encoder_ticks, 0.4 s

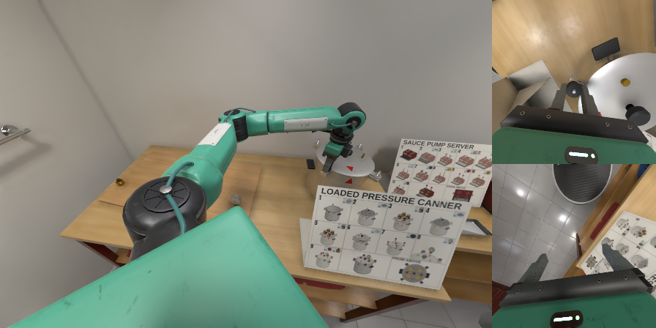R joints 106 44 -82 130 -69 97 -92, 398 -149 1146, 0 0 -100, 0 100 0, 110. L joints 80 48 -73 93 -97 99 147, 632 301 1019, 0 0 -100, 97 25 0, 29. Torso joints 657. Base. Head 57 41. Camera 102 71 1456, 40 63 -66, 84 -54 0
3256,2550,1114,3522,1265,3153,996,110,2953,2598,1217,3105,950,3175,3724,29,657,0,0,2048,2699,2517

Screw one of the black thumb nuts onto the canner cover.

3259,2549,1117,3520,1270,3155,996,110,2968,2599,1201,3103,961,3171,3349,23,653,0,0,2048,2698,2517
